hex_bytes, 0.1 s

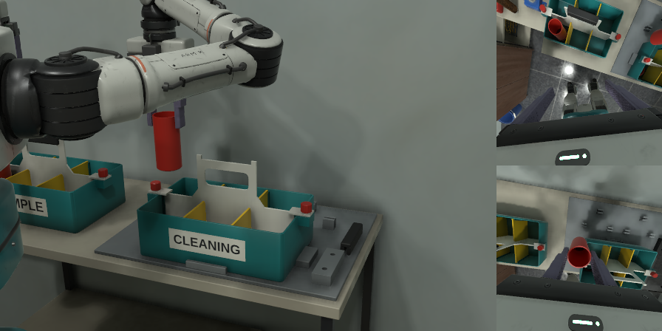R -173 311 1170, 1 100 1, 93 0 -38, 53. L -490 229 1050, 0 100 0, 100 0 7, 128. Base. Camera 1376, -1 33 94, 100 2 0

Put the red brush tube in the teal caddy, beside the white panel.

6FA89F7CD800800800A14800800800800800800000800800800
